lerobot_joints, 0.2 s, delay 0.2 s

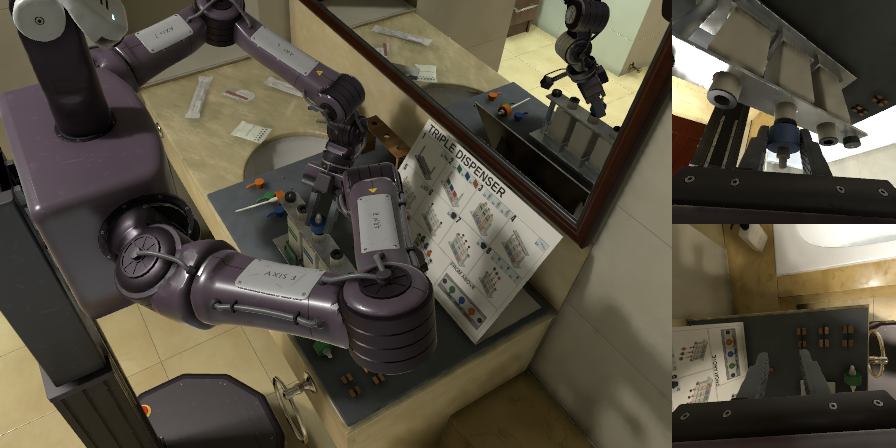R joints 117 54 -123 124 -78 -10 67, 440 -271 229, 24 -19 -95, -97 -2 -24, 35. L joints 98 18 -114 85 -63 44 10, 417 4 198, -49 -29 -82, 50 -86 1, 35. Torso joints 786. Base. Camera 31 -716 1080, 35 58 -73, 87 -50 1
{"right_j1.pos": 117.3, "right_j2.pos": 54.2, "right_j3.pos": -122.7, "right_j4.pos": 124.3, "right_j5.pos": -77.8, "right_j6.pos": -10.2, "right_j7.pos": 66.9, "right_grip.pos": 32, "left_j1.pos": 98.4, "left_j2.pos": 17.8, "left_j3.pos": -114.2, "left_j4.pos": 84.6, "left_j5.pos": -62.7, "left_j6.pos": 44.0, "left_j7.pos": 9.9, "left_grip.pos": 31, "t1.pos": 786.3, "forward.pos": 0.0, "left.pos": 0.0, "turn_left.pos": 0.0}

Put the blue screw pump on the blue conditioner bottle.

{"right_j1.pos": 117.3, "right_j2.pos": 54.2, "right_j3.pos": -122.7, "right_j4.pos": 124.3, "right_j5.pos": -77.8, "right_j6.pos": -10.2, "right_j7.pos": 66.9, "right_grip.pos": 32, "left_j1.pos": 97.8, "left_j2.pos": 17.4, "left_j3.pos": -114.5, "left_j4.pos": 83.9, "left_j5.pos": -62.3, "left_j6.pos": 43.8, "left_j7.pos": 9.6, "left_grip.pos": 0, "t1.pos": 786.3, "forward.pos": 0.1, "left.pos": 0.1, "turn_left.pos": 0.0}
